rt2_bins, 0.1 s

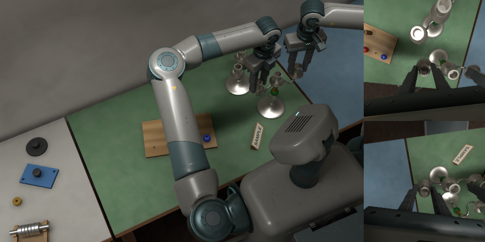R 518 -308 190, 0 0 -100, 21 98 0, 41. L 511 -147 190, 0 0 -100, 31 -95 0, 41. Base. Camera -280 407 1388, 53 -17 -83, -38 -92 -5

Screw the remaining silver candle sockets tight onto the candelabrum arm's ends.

0 128 128 128 128 128 128 173 128 128 128 128 128 128 173 128 128 128
